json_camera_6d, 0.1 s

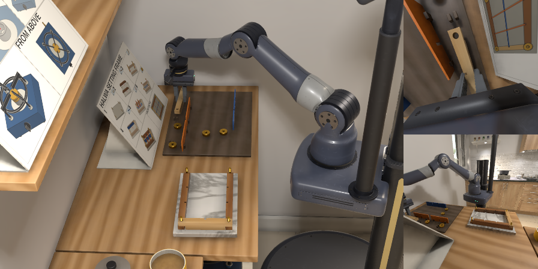R -81 -141 2252, 4 79 62, -99 -5 13, 19. Base. Camera 2138, -4 -79 -61
{"arm": {"position": [-0.081, -0.141, 2.252], "rotation": [-0.131, 0.616, -0.777, -0.991, -0.050, 0.128], "gripper": 0.019}, "base": [0.000, 0.000, 0.000]}

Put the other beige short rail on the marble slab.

{"arm": {"position": [-0.081, -0.145, 2.248], "rotation": [-0.131, 0.616, -0.777, -0.991, -0.050, 0.128], "gripper": 0.000}, "base": [0.000, 0.000, 0.000]}
